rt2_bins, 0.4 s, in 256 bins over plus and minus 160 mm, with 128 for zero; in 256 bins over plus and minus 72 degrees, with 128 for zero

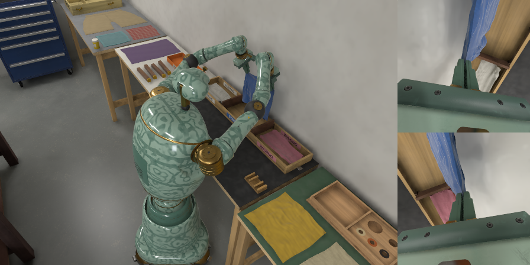R 670 47 284, 41 0 -91, 91 1 41, 2. L 664 256 284, 41 0 -91, -91 -1 -41, 3. Base. Camera -321 -878 1155, 37 63 -68, 87 -50 1

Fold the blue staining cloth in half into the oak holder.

0 130 129 93 128 129 128 246 130 129 93 128 129 128 243 128 128 128
